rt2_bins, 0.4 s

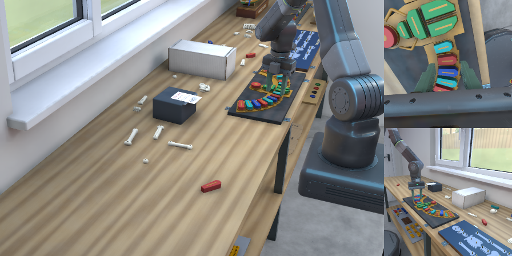R 355 -399 57, 1 0 -100, -98 21 -1, 44. Base. Camera 35 1392 833, 30 -83 -47, -94 -35 3

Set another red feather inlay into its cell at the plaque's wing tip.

0 132 201 146 128 128 148 84 128 128 128
